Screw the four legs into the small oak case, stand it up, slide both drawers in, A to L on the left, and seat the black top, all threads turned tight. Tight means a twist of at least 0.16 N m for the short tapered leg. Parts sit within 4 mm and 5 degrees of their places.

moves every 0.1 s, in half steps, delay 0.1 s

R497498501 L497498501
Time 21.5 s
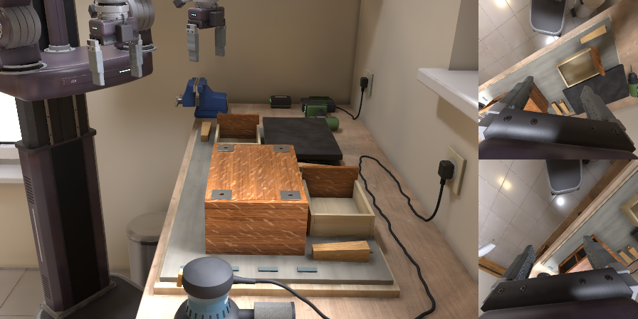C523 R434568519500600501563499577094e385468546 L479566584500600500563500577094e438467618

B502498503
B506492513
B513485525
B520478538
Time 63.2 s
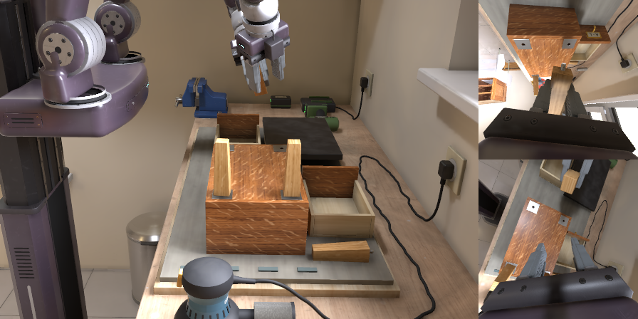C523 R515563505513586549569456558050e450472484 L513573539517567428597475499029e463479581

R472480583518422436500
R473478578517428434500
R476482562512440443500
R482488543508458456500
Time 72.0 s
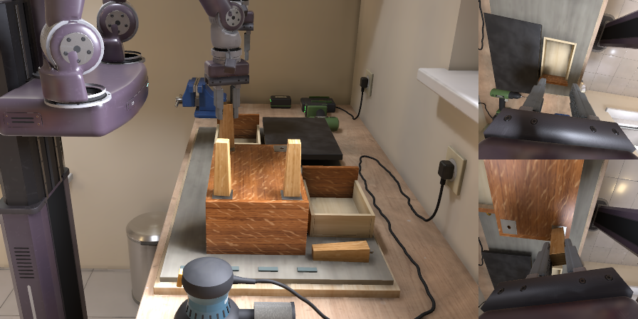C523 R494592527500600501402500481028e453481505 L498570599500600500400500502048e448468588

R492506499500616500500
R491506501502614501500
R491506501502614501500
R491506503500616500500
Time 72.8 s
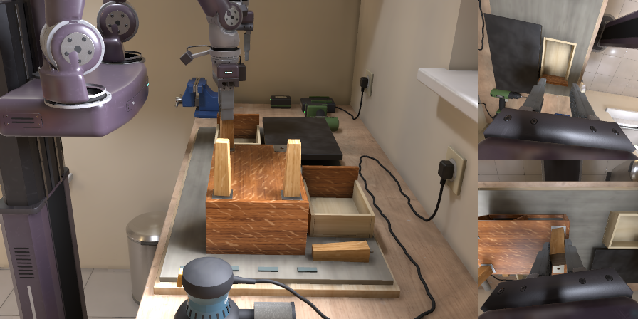C523 R493592528501600500493501600028e453481506 L498570599500600500400500502048e448468588

R496504505503616499500
R496504505503616499500 L497498501
R496504505501614498500
R499504504501614498500
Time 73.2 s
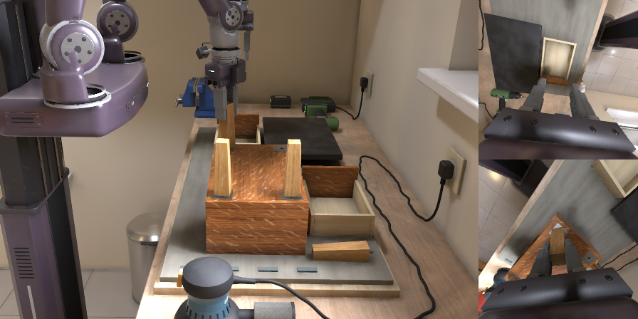C523 R494592528500600499570501572028e453481506 L498570599500600500400500502048e448468588

R499504504501616498500
R499504502501616498500
R499504502501608498500
R499504502501568498500
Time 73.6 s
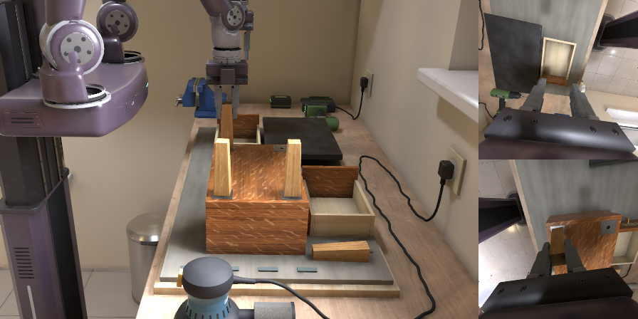C523 R494592528499600499600501496028e454482507 L498570599500600500400500502048e448468588

R499504502501526498520
hold
hold
hold
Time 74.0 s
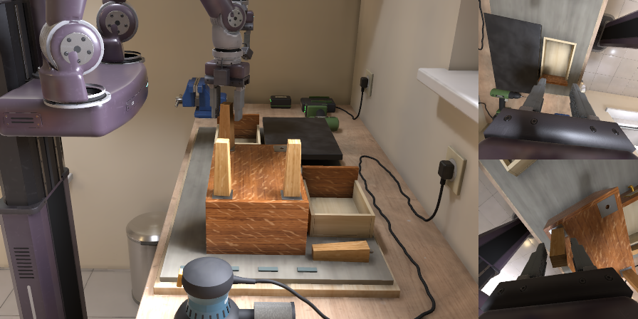C523 R494593528499600499594501466048e455482507 L498570599500600500400500502048e448468588

hold
hold
hold
hold
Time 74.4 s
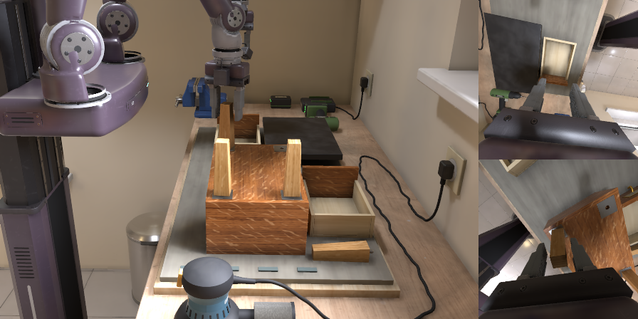C523 R494593528499600499594500466048e454482507 L498570599500600500400500502048e448468588

hold
R499498497
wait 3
R498470499
R499442496
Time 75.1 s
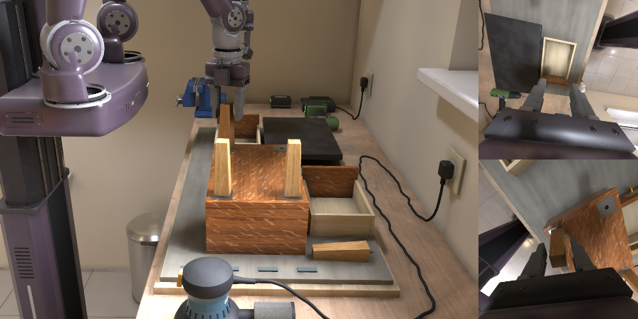C523 R494593528499600499594500466048e454482506 L498570599500600500400500502048e448468588

R512432476499508497500
R529440455499516497500
R551464432501524498500
R564488415501530496505
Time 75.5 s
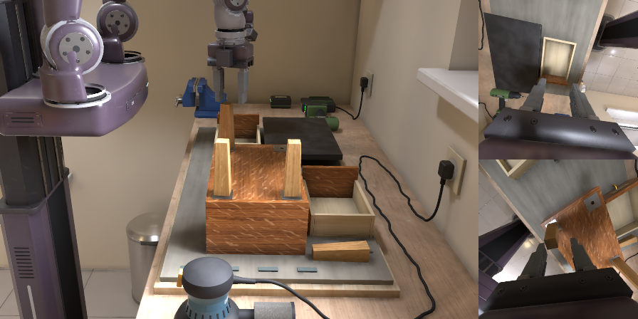C523 R498580524501600499592499461048e449476502 L498570599500600500400500502048e448468588

R571498407500534494500
R572500405500534494500
R570500405500532494500
R569500407500532494500
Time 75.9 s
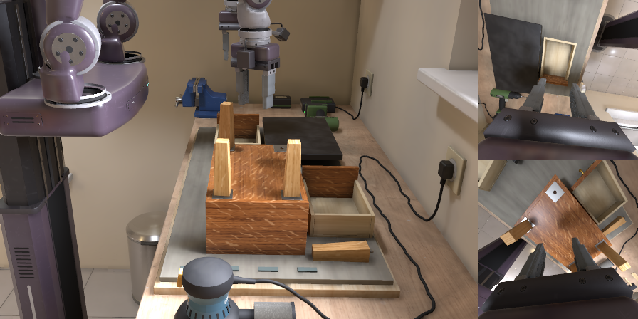C523 R513579506503600500580498441053e456478495 L498570599500600500400500502048e448468588

R569498407500534494500
R571500407500534494500
R571502407502534494500
R571510407502534494500
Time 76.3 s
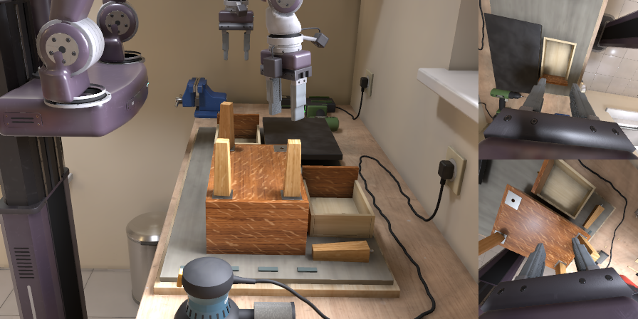C523 R528579486507600500564496423053e465483487 L498570599500600500400500502048e448468588

R568526410502534492500
R564544417502532492500
R553568431502532494500
R543588444502534494500
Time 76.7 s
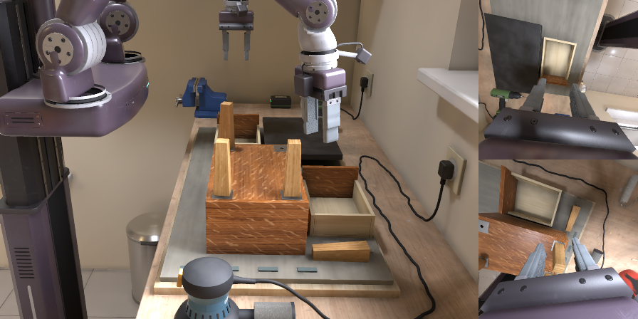C523 R543584467510600501543497410053e476492477 L498570599500600500400500502048e448468588

R531602462502534494500
R522608471504534495500
R517612478504532495500
R515610480504532495500
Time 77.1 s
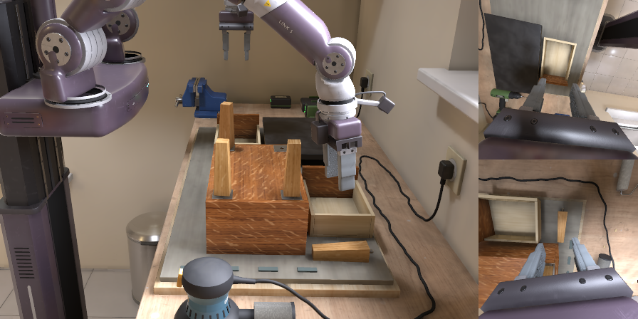C523 R550605458512599501520498402053e486509471 L498570599500600500400500502048e447468588

R512590483501528496500
R508566488501520496500
R504536493501512498500
R499512497501504498500
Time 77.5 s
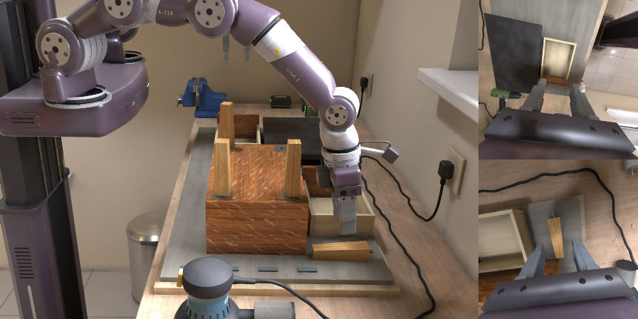C523 R553625454514599500500500400053e491525468 L498570599500600500400500502048e447468588

hold
hold
hold
hold
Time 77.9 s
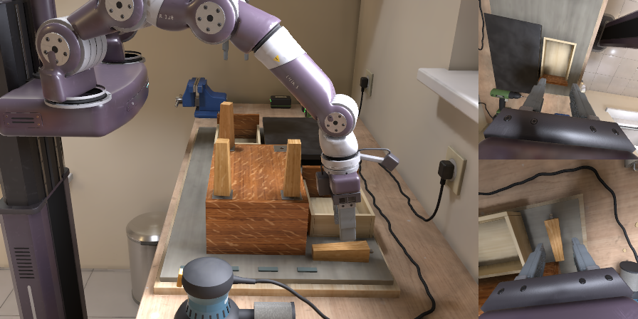C523 R553626454514599500499500400053e491525468 L498570599500600500400500502048e447468588

R499498502
R499498504
hold
hold
hold
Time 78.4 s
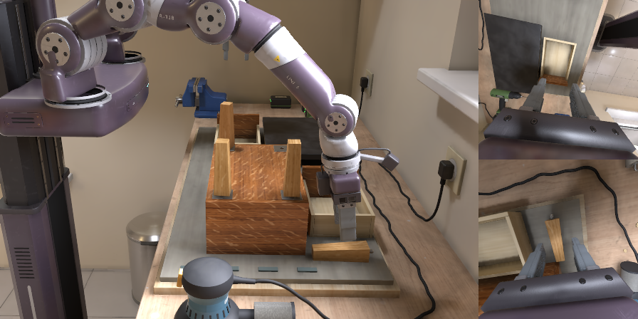C523 R553626454514599500499500400053e491525468 L498570599500600500400500502048e447468588

R505520506
R509542511
R510550509497500501500
R509546505
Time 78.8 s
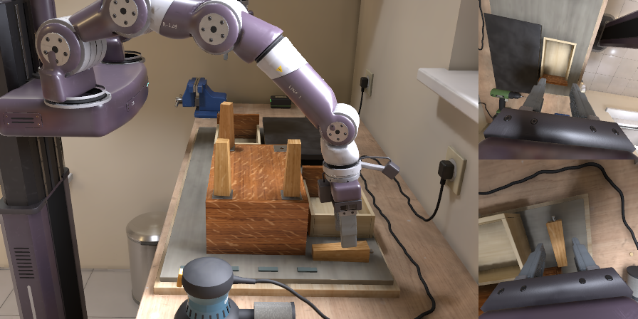C523 R555633456513599500499500400053e493532469 L498570599500600500400500502048e447468588

R506542502
R504536499501500498500
R500520500
hold
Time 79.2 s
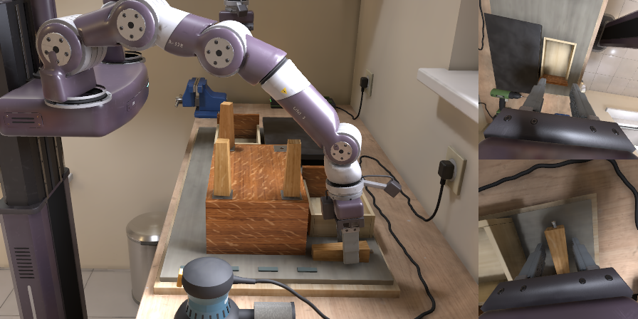C523 R556641456514599500499500400053e494540469 L498570599500600500400500502048e447468588

hold
hold
R500498500500500500460
R500498500500500500460
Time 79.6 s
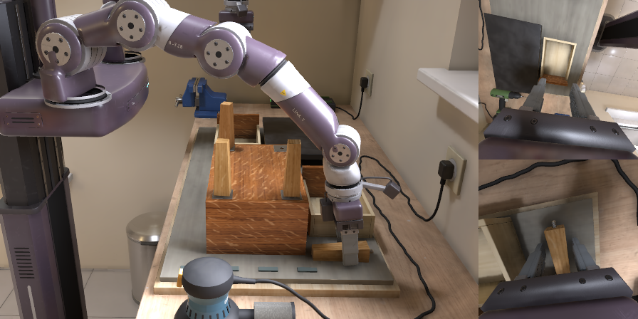C523 R556641456514599500499500400052e494540469 L498570599500600500400500502048e447468588

R498498499500500500462
hold
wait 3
R496486501 L500494479492484498500
R494472500 L506490456484468497500
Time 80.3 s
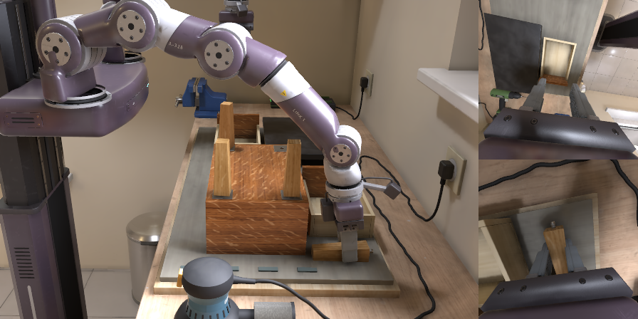C523 R556641456514599500499500400029e494540469 L498570599500600500400500502048e447468588

R491456501 L508486433473454498500
R489450501 L511482418466442500503
R493456502 L511478411463436503500
R496470501502498501500 L512478409461436504500
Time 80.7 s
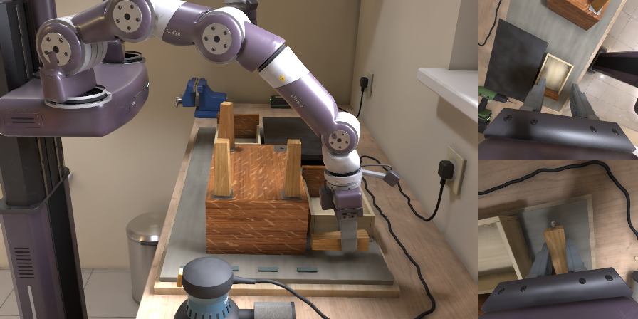C523 R555633456514599499499500400029e493532469 L501568586504599484405499470051e446467587

R497470501502486501500 L514480410459438510500
R497464501500470500500 L514478410458440514500
R499456502496454499500 L512476409457442518500
R497450503497442497500 L511476411456442520500
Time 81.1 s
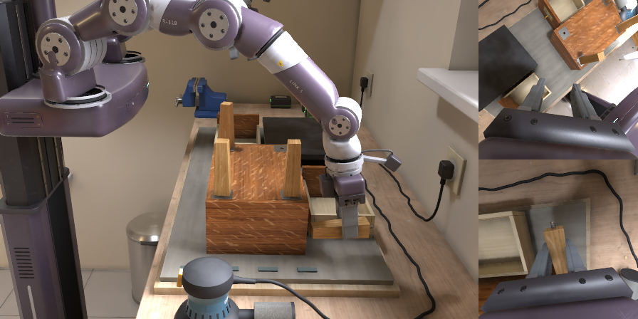C523 R555627456514599502510500400029e492527469 L504563566510591460428479433051e446467585

R494446505497438497500 L511478411455444523500
R493448508497436497500 L510478415456448526500
R492450512497436497500 L508480433463458524500
R488452517497436495500 L506486454471470520500
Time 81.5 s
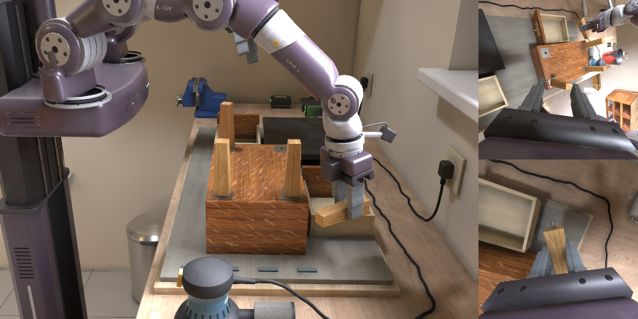C523 R555616457515599505552496415029e490519469 L507559547516578439465447423051e447467583

R485454522499436496500 L502492475484484512500
R483456528500436494500
R479460533501436492500
R475466538501438490500 L497498501498500499500
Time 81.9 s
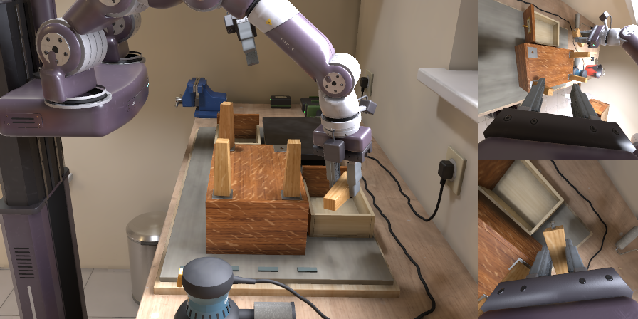C523 R553606461516598511585492448029e486511470 L508557541518571432482435427051e448468582

R475470540501438490500 L497498501
R474476542501436490500
R473478544500436487500
R473480544500436485500
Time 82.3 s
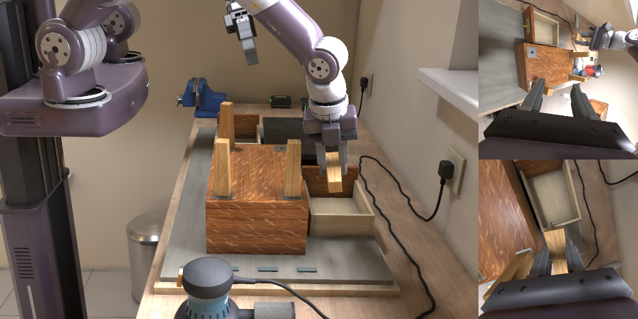C523 R547600471517596520599483498029e481502473 L508557541518571432482434427051e449468582

R472480543501438484500e476486511 Le502502501
R472480543501438484500
R472478543499438483500
R472478543500438481500
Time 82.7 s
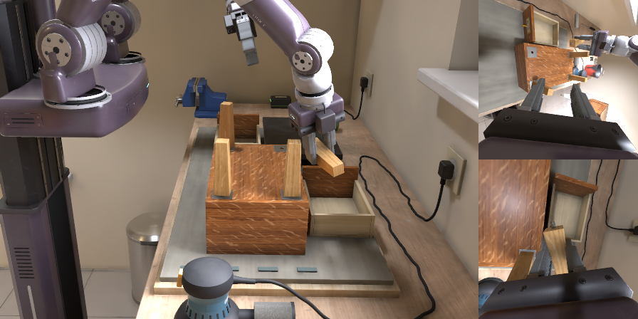C523 R542596479518595527589473536029e477499475 L508557541518571432482434427051e449468582

R474480542500438479500
R474480542501440477500
R472480543499440477500
R472478543499440477500
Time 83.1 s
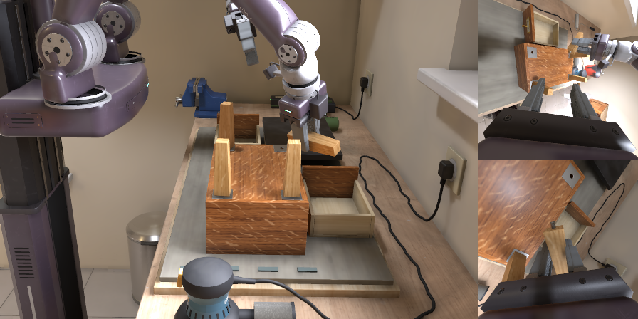C523 R537592488519592535559461571029e472496477 L508557541518571432482434427051e449468582

R472478543500440475500
R472480542500442473500
R472480542498442472500
R472478543499442470500
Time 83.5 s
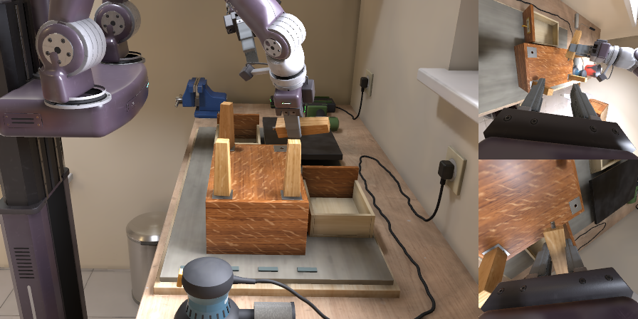C523 R532588497519589542515455588029e466493480 L508557541518571432482434427051e449468582

R472478543499444470500
R472478542499444468500
R472480542498444468500
R474480542498444466500
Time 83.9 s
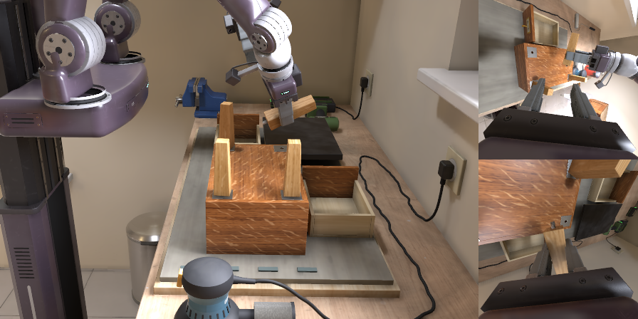C523 R526584506519585549468458585029e460491483 L508557541518571432482434427051e449468582

R473478544499446464500e478492510
R472478542499446464500e484480510 Le502500501
R472478542499448464500e491476510 Le500502500
R472478542499448462500e491476508 Le498504499
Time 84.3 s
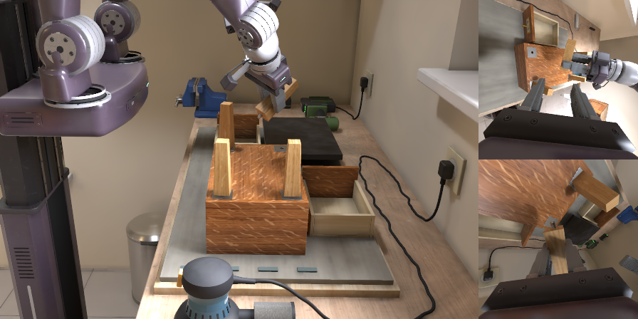C523 R521579515520581556428474564029e455488485 L508557541518571432481434427051e449468582

R475478540498448460500e489480509
R475480538498450460500e489482509 Le502500501
R477482535496450459500e489488507
R478486529496452461500e494488506 Le500502500
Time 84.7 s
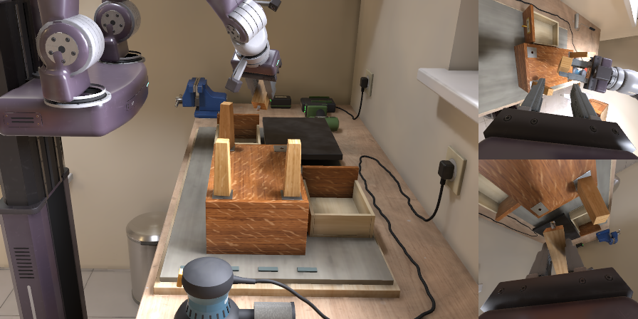C523 R516575524520576562405499532029e453483487 L508557541518571432482434427051e449468582

R485488520496460467500e494492505
R489490513498472474500e493498502
R493494508498484485500
hold
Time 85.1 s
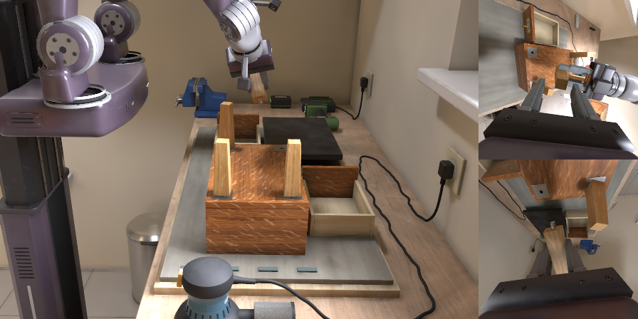C523 R512573529520573566403525502029e451482489 L508557541518571432482434427051e448469582

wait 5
L496498501
hold
L497498501
hold
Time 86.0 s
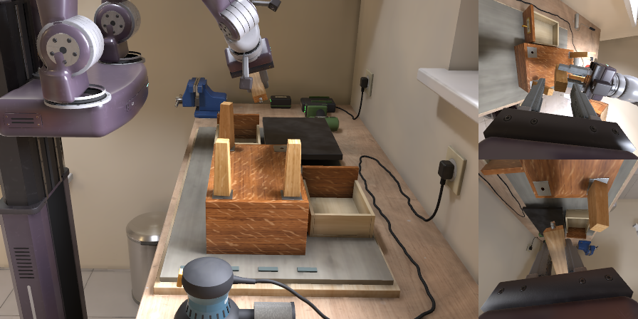C523 R512573529520573566403526501029e451482489 L508557541518571432482434427051e448469582

hold
R496490499e500492500 L496490499e500492500
R496476499e500476500 L496476499e500478500
R496460499e500462500 L496460501e500464500
R497448501e498456499 L497450501e496456501
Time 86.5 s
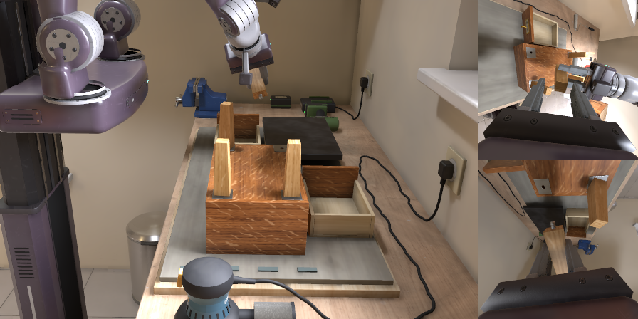C523 R512570529520573566403526501029e450480489 L508554541518571432482434427051e448466582

R497444501e496454501 L498446499e496456501
R498452499e500458500 L498454499e498458499
R498456499e500460500 L498456499e500458500
R498460499e502460501 L498458499e502458501
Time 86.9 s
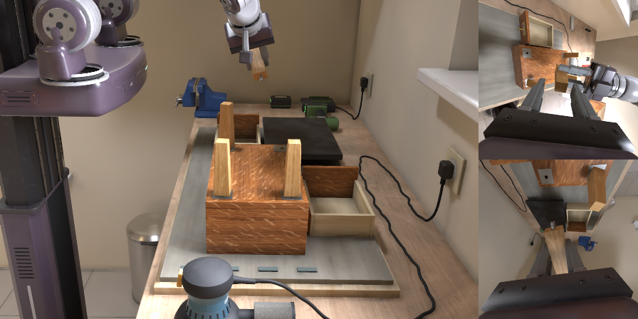C523 R512558529520573566403526501029e450468489 L508542541518571432482434427051e447455582

R498456499e502458501 L498456499e500456500
R498456499e502458501 L496458501e502458501
R496458501e502458501 L496458501e502458501
R496468501e506462500 L496466501e506460500
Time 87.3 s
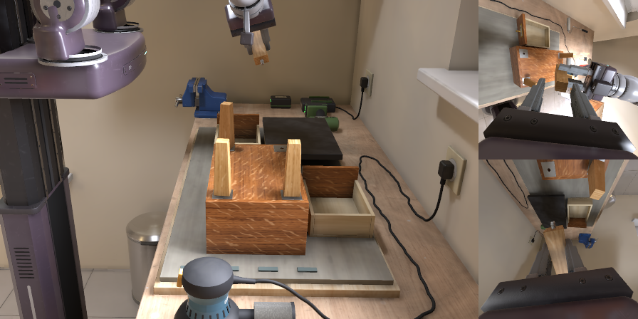C523 R512549529520573566403526501029e450458489 L508533541518571432482434427051e447446582

R498480499e506476500 L498480499e508474501
hold
hold
hold
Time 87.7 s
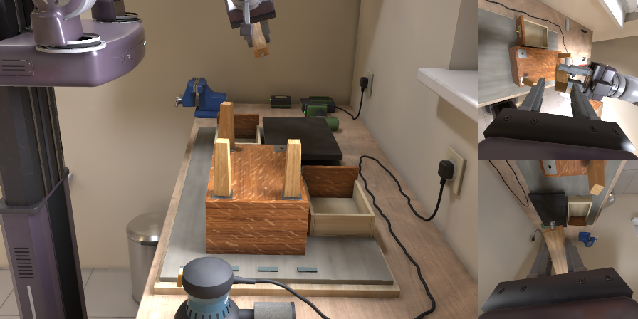C523 R513547529520573566403526501029e451456489 L508531541518571432482434427051e449442582

R496496501
L496498501
L497506489
L501516471499498497500
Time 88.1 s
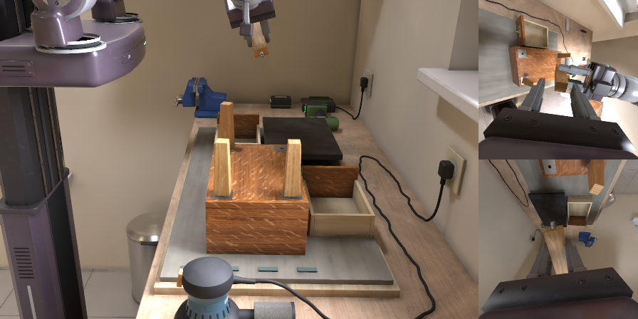C523 R512547529520573566403526501029e451455489 L508531541518571432482434427051e448442582

L504526459
L504530461
L502524473
L499510489500498500460
